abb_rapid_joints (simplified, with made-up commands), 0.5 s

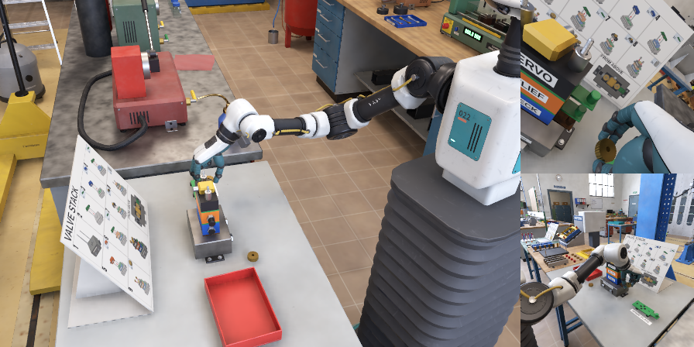R joints 11 46 97 35 -70 19, 492 -488 924, 0 0 -100, 97 -23 0, 23, tips 15 28 124, 23 65 125, 6 65 125, -10 42 56, -22 41 51. Torso joints 382. Base. Camera 906 539 1725, -41 -71 -58, -88 48 2
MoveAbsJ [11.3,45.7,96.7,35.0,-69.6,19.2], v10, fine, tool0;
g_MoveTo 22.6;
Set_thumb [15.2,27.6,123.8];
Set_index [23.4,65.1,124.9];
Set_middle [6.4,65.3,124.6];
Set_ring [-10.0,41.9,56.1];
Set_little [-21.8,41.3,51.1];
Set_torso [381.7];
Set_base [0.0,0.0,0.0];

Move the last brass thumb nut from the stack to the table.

MoveAbsJ [10.1,37.9,86.8,29.4,-60.1,13.3], v200, fine, tool0;
g_MoveTo 8.0;
Set_thumb [15.9,40.6,120.4];
Set_index [22.5,58.5,123.0];
Set_middle [6.3,60.3,122.7];
Set_ring [-10.5,41.5,56.7];
Set_little [-21.2,40.9,51.3];
Set_base [-0.2,-0.2,0.0];
